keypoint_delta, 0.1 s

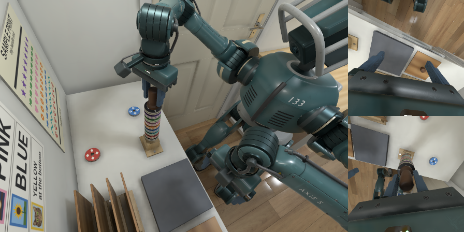R -15 355 348, 1 100 1, -80 0 59, 39. L 192 470 152, 0 100 0, 61 0 -79, 110. Base. Camera 637, 10 77 62, 99 -13 0

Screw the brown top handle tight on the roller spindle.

R500501500511500528489500472 L500500500
